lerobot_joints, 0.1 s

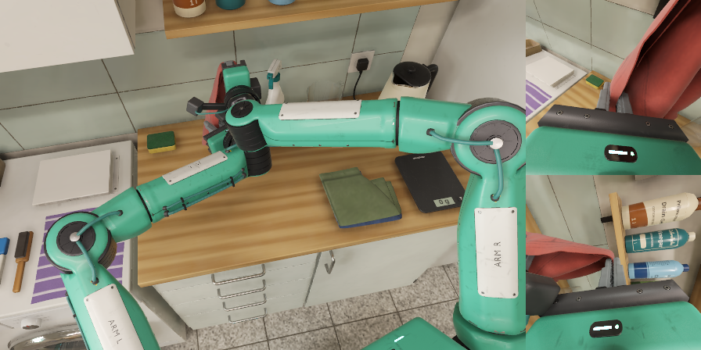R joints 139 6 -124 88 -127 60 -166, 751 18 1355, 99 -4 -16, 16 -1 99, 3. L joints 107 18 -102 93 36 -89 97, 764 79 1182, 88 32 -34, 34 -94 1, 12. Torso joints 627. Base. Camera 118 116 1871, 54 -14 -83, -28 -96 -2
{"right_j1.pos": 138.6, "right_j2.pos": 5.9, "right_j3.pos": -124.0, "right_j4.pos": 88.1, "right_j5.pos": -126.8, "right_j6.pos": 60.1, "right_j7.pos": -166.0, "right_grip.pos": 3, "left_j1.pos": 106.9, "left_j2.pos": 18.2, "left_j3.pos": -101.8, "left_j4.pos": 92.6, "left_j5.pos": 35.6, "left_j6.pos": -89.0, "left_j7.pos": 97.3, "left_grip.pos": 11, "t1.pos": 627.3, "forward.pos": 0.0, "left.pos": 0.0, "turn_left.pos": 0.0}

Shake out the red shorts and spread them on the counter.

{"right_j1.pos": 138.6, "right_j2.pos": 5.9, "right_j3.pos": -124.0, "right_j4.pos": 88.1, "right_j5.pos": -126.9, "right_j6.pos": 60.1, "right_j7.pos": -165.9, "right_grip.pos": 0, "left_j1.pos": 106.9, "left_j2.pos": 18.2, "left_j3.pos": -101.8, "left_j4.pos": 92.6, "left_j5.pos": 35.7, "left_j6.pos": -89.0, "left_j7.pos": 97.3, "left_grip.pos": 0, "t1.pos": 627.3, "forward.pos": 0.0, "left.pos": 0.0, "turn_left.pos": 0.0}
